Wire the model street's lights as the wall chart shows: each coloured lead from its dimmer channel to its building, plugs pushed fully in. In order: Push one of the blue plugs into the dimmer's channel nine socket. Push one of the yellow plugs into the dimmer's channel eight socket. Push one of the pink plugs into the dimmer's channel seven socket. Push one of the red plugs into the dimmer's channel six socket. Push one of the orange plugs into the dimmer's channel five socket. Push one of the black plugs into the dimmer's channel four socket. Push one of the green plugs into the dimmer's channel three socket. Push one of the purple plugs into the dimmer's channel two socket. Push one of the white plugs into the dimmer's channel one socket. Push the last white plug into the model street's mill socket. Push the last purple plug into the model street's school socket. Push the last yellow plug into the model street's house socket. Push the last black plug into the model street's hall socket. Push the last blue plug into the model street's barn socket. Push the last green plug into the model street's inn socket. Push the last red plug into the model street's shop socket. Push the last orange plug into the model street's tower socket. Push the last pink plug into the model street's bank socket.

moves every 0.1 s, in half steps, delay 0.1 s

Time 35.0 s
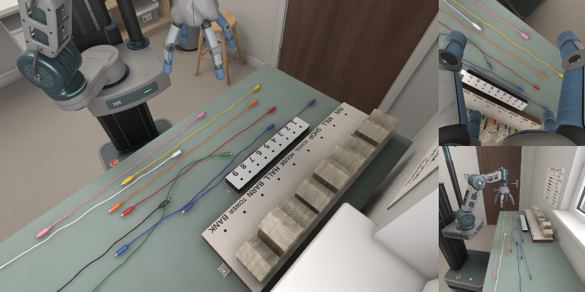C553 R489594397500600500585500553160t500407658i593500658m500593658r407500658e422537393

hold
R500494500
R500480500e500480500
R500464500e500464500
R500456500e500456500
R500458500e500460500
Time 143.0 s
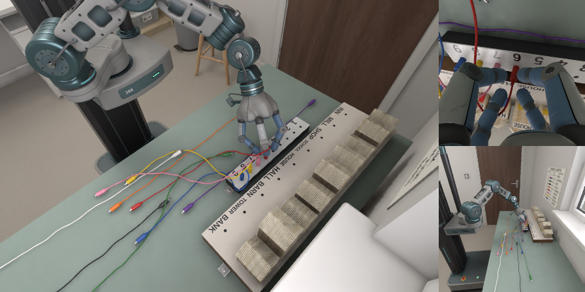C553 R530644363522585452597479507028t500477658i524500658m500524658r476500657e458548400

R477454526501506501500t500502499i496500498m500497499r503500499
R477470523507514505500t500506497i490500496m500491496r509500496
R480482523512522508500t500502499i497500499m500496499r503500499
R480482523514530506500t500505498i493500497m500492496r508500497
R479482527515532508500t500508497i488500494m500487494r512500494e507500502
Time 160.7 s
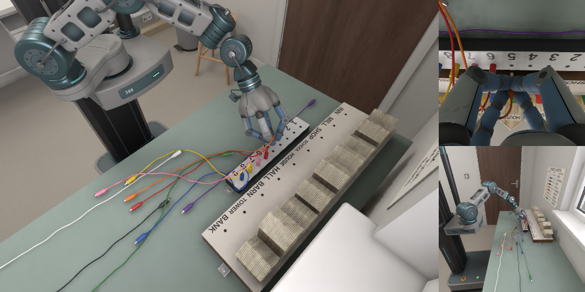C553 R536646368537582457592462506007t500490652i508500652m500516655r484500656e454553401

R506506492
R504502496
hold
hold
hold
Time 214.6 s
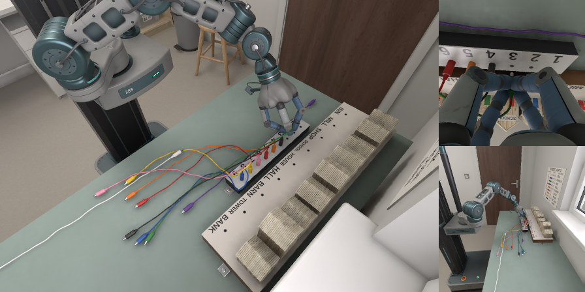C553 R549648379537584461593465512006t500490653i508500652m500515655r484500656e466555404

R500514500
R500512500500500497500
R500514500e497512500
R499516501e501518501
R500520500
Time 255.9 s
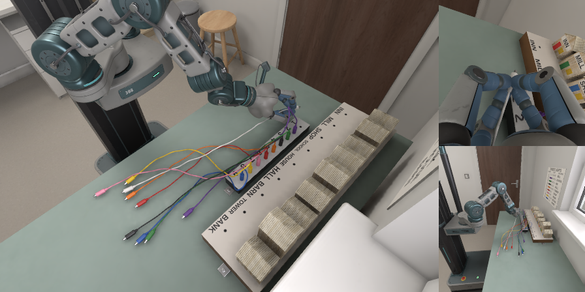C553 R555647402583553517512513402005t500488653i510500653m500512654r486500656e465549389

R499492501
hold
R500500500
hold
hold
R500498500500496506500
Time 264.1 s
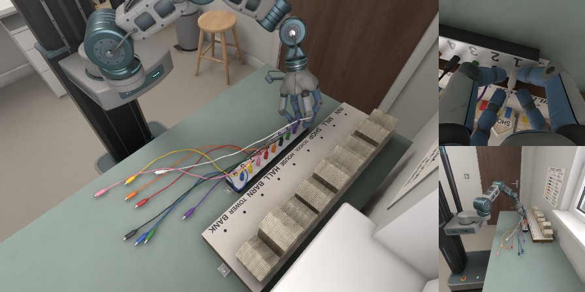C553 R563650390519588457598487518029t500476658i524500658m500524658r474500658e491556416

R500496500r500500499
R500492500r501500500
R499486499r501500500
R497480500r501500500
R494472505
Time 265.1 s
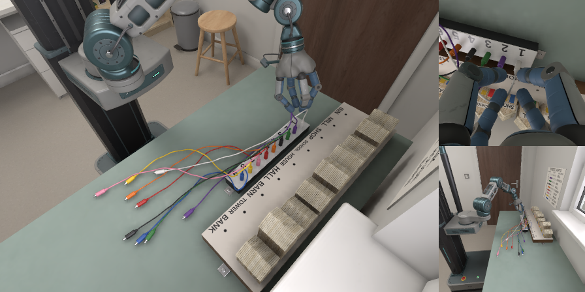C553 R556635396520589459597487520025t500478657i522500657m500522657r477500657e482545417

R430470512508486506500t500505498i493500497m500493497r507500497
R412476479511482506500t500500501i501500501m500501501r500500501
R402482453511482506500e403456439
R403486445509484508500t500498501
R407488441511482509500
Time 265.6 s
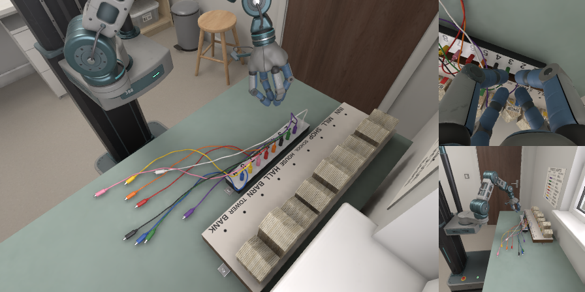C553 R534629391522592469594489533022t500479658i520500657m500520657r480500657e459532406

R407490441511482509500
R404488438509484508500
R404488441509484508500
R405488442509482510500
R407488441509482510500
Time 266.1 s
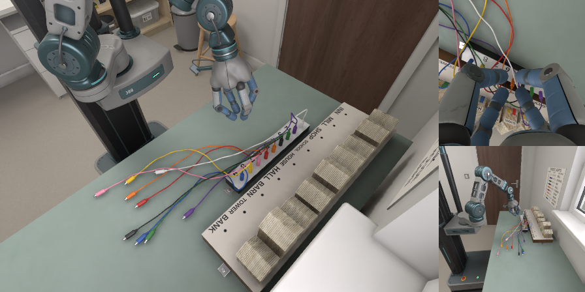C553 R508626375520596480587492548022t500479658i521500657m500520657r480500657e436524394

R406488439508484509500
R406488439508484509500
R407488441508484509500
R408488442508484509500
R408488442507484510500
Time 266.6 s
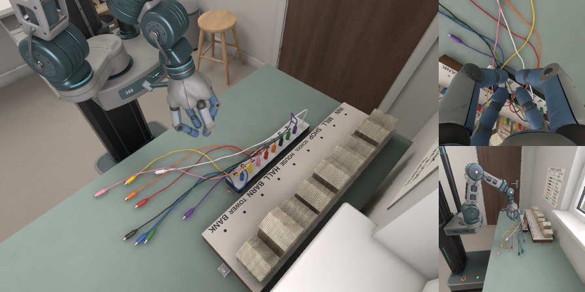C553 R483623359515598490579495561022t500479658i521500657m500520657r480500657e416521389

R407488441507482510500
R408488442507482510500
R407488444507484510500
R408490442505484512500
R411490443504484510500
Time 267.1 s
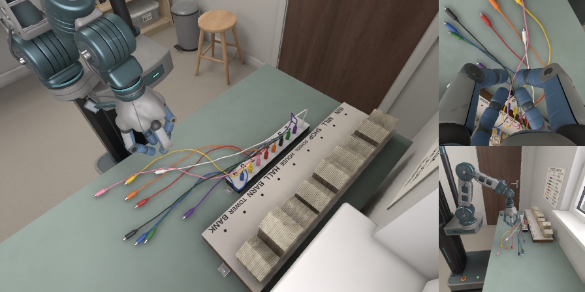C553 R457620344507600497569498573022t500479658i521500657m500520657r480500657e404520387

R423490450502486509500
R440492463502490509500
R458496471501492507500
R470500476501494504500e489506488
R480500483
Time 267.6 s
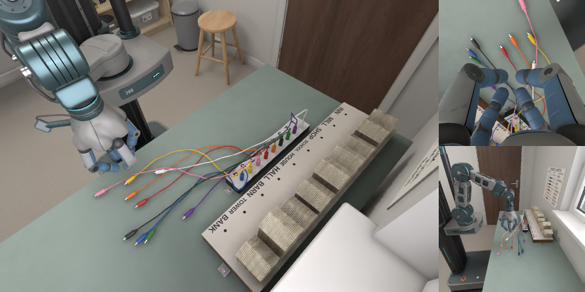C553 R442618334501600500561500579023t500479658i521500657m500520657r480500657e400521384

R485500489500498503500
R493500493
hold
R500498500500500500500
hold
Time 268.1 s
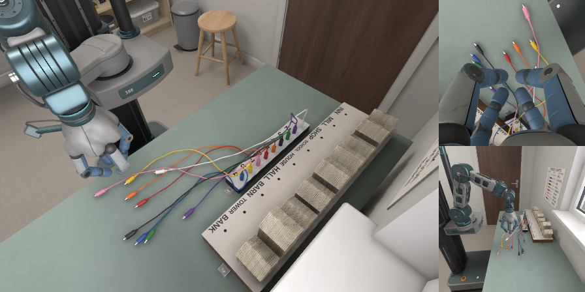C553 R440618332500600500560500580023t500479658i521500657m500520657r480500657e400522383

R503502500
R511506509500500503500
R523512520500498506500
R539520532498498510500
R547526541498498513500
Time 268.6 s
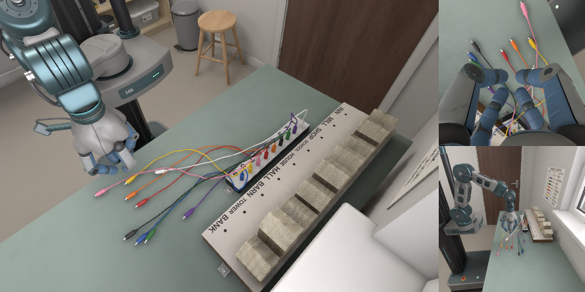C553 R444621336496600499560503580023t500479658i521500657m500520657r480500657e404522383

R557532549498496515500
R564534553498496515500
R566536556496496517500
R565538557496496517500
R561544553498496518500
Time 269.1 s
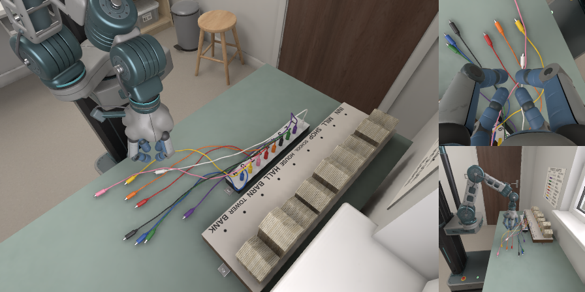C553 R461630350481598496556514582023t500479658i521500657m500520657r480500657e423524383

R553552547498496518500
R527554527496498514500
R501550510497498511500
R489540499498498507500
R492532500500498506500
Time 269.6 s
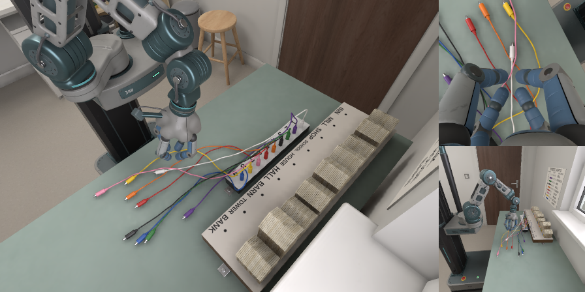C553 R466643357468595494551523583023t500479658i521500657m500521657r480500657e440531382

R494522500
R496514498499500501500
R496508498499500501500
R500502500
hold
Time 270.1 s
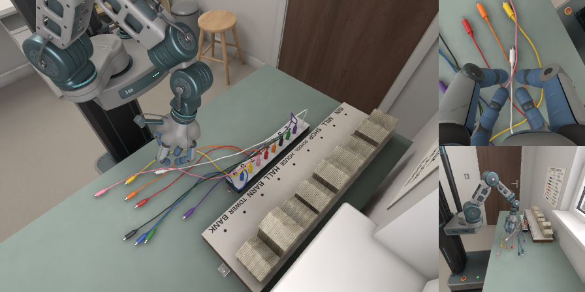C553 R465647356466594493550524583023t500479658i521500657m500521657r480500657e443533381

hold
R485504495t500505500i496500500m500496500r504500500
R469510490e479504495
R451516485t500504500i496500500m500496500r504500500
R439520480t500505498i493500497m500493497r507500497
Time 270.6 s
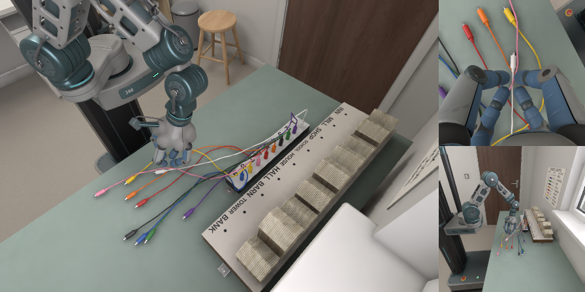C553 R459649354466594493550524583014t500484658i517500657m500517657r483500657e440533380

R433524479t500501500i498500500m500498500r501500500
R433526479t500504498i494500497m500494497r505500497
R446524484t500499500i503500501m500502501r497500501
R462524488t500498501i502500502r498500502
R481522493m500503502
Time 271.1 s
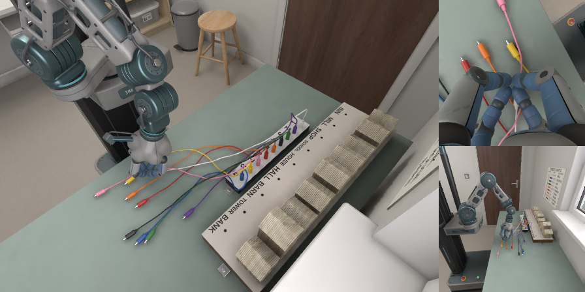C553 R444656350466594493550524583010t500485657i515500656m500514656r485500656e434534376

R490520498t500499501
R494516500
R497512500t500495500i505500500m500505500r495500500
R494506503m500505500
R493500507
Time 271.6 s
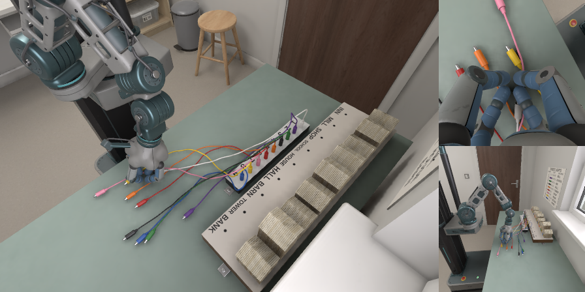C553 R442659349466594493550524583019t500481658i519500658m500519657r481500658e435536375

R494498511
R499498511
R507500510
R512500508
R518500505
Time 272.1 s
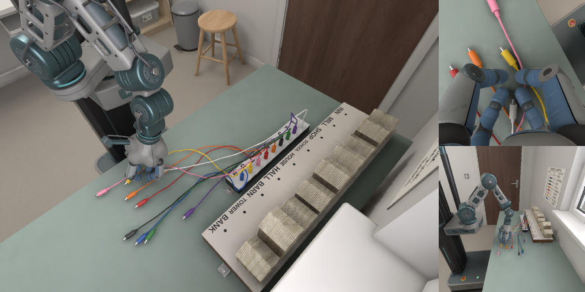C553 R442659352466594493550524583022t500479658i521500658m500521658r479500658e436535376

R522500504
R525500504
R527500506
R525500507
R522500504
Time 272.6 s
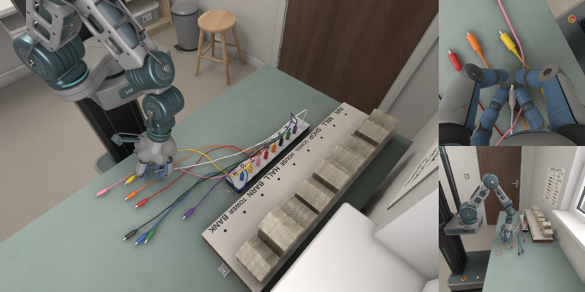C553 R449659354466594493550524583022t500479658i521500658m500521658r479500658e440536377

R521500503
R517500504
hold
R503500500
hold
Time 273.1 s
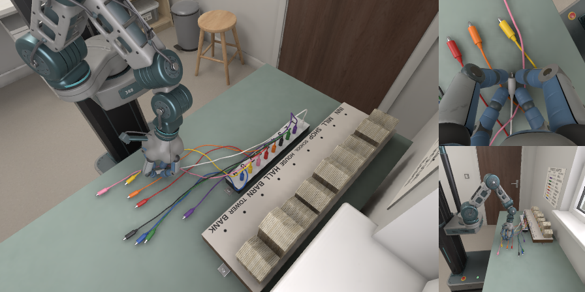C553 R452659354466594493550524583022t500479658i521500658m500521658r480500658e442537377

hold
hold
hold
Rt500505500i494500500m500495500r505500500
hold
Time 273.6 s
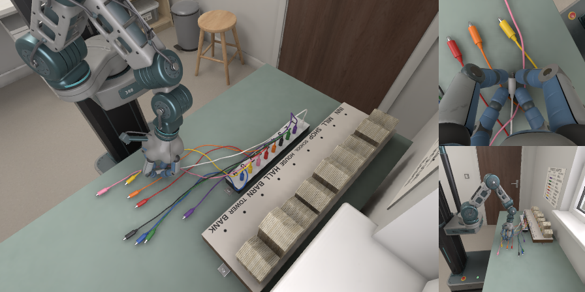C553 R452659354466594493550524583020t500481658i519500658m500520658r480500658e442537377

R499500501t500506500i494500500m500495500r505500500
Rt500506500i494500500m500494500r506500500
R500502500t500506500i494500500m500494500r506500500
R500502500t500506499i494500499m500493499r507500499
Rt500506499i493500499m500492498r508500498
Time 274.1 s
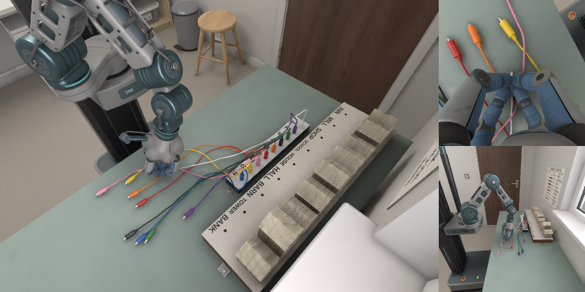C553 R452659354467594493550524583007t500489658i511500659m500515659r485500659e442537377

Rt500506499i493500499m500491498r509500498
Rt500507499i492500499m500490498r510500498
R497502500t500508499i491500498m500490498r510500498
R497498500t500508498m500488497r512500497
R497494500t500507497i491500496m500490496r510500496
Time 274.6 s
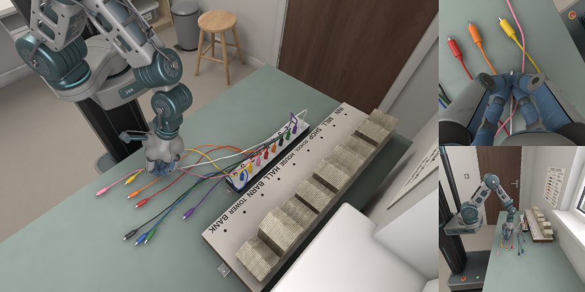C553 R453658354467594493550524583005t500491661i511500661m500514662r486500662e441536378

R497486500t500514493i481500490m500480490r520500490
R500478500t500522487i469500481m500470481r530500481
R500472500t500529481i459500470m500460471r541500470
R500472500t500529480i458500468m500458469r542500468
R500482500t500526483i462500472m500461472r539500472
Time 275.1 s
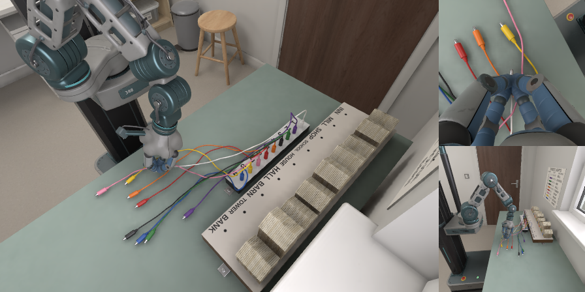C553 R452653354467594493550524583000t500493660i509500661m500512661r488500661e438533379

Rt500520488i470500481m500470481r531500480
Rt500513492i480500488m500479488r522500487
Rt500507496i489500494m500488494r513500494
Ri489500494
Rt500507496i489500494
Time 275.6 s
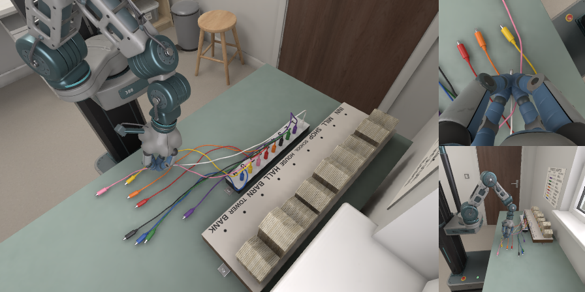C553 R452652354466594493550524583002t500491660i510500661m500512661r487500661e438532379

Ri489500494
Rr513500493
Rt500507495i490500494
hold
Rt500506496
Ri491500495r512500494
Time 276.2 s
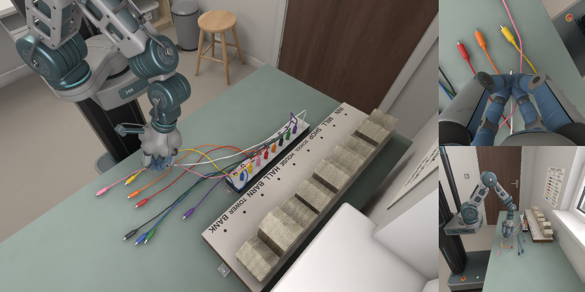C553 R452652354466594493550524583002t500491659i511500660m500512661r487500661e438532379

hold
Rt500506497
Rt500505497
hold
hold
hold
Rr513500494
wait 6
Rm500487494
hold
hold
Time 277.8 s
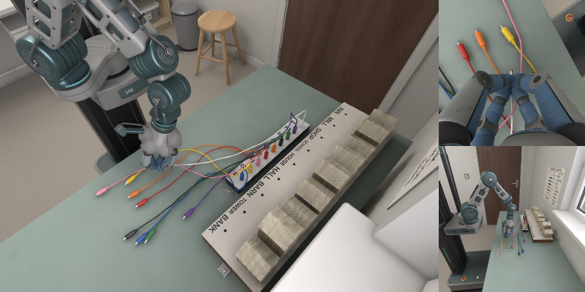C553 R452652354466594493550524583003t500490658i511500660m500512661r487500661e438532379

hold
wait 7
R500482500497496500500
R503464500492490500500
R522460494486484499500
R543466483482480498500
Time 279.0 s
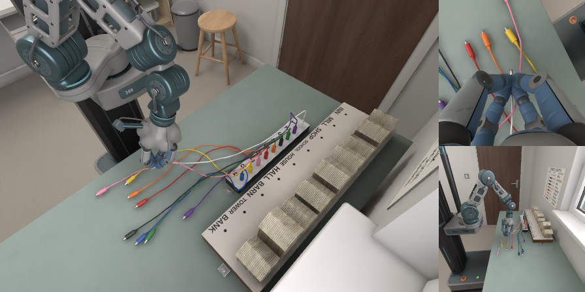C553 R454646354468594485545529585003t500490658i511500660m500512661r487500661e435529383

R568474471479476497500e527504521
R587482465476474497500e544514519
R594486461473472494500e549516518
R596488460475470493500r514500494e546518515
R593488460475472490500
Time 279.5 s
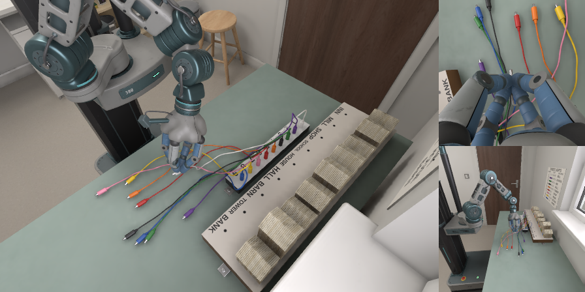C553 R477640343479589459526545585003t500490658i511500660m500512661r487500661e446532388

R590488457475472490500
R568490450475472487500i492500495
R535494440477470486500
R492500424478470485500
R465508416478472485500
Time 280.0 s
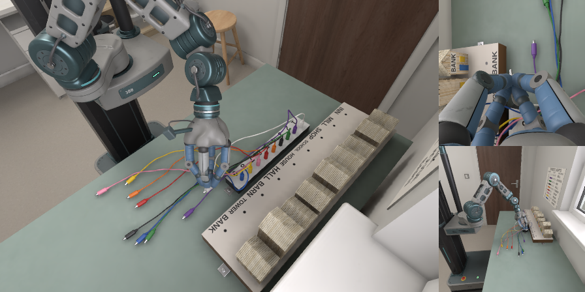C553 R491638328501579439509561579002t500491658i511500659m500512661r487500662e448535387

R467518427482478486500r514500493
R485528447489486491500
R499532466496492496500
R510532481
R512528487
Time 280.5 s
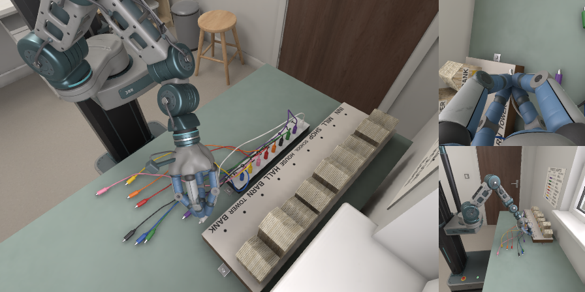C553 R488645314514573433504567574002t500491658i511500659m500512661r487500661e447539380

R512526489
R508520491497502500500
R505512493
R504508496497502503500
R503508497497504503500
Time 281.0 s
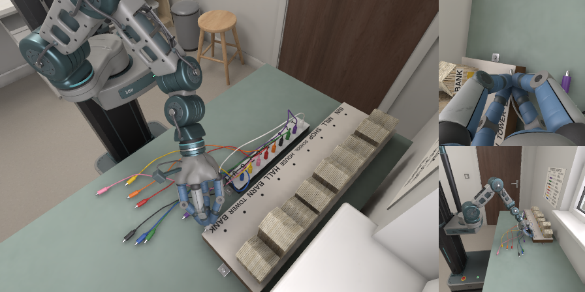C553 R490649312513572432505568573002t500491658i511500659m500512661r487500661e452543378

R504508496t500500498i497500497m500492494r509500494
R503508497497502503500t500491499i507500499m500501496r500500496
R503508497496504504500t500486499i513500499m500508497r494500497
R503508497494506505500i512500500m500507498r493500497
R503510497490510509500t500494500i507500500m500508499r493500498e532532512
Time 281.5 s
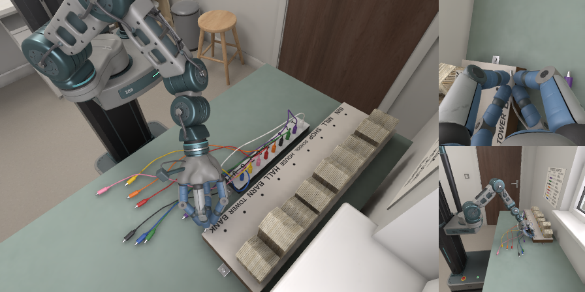C553 R490650312508570429506571570019t500478657i521500658m500516657r485500657e456546379

R503510497484514512500t500499500i502500499r493500499e549540518
R506510500481518515500t500501500i499500500m500501500r495500501e565548522
R507510502479518516500t500502500i498500500e569556524
R504510504478520517500i498500500e567560526
R504510504478520517500t500502500i498500500m500499500
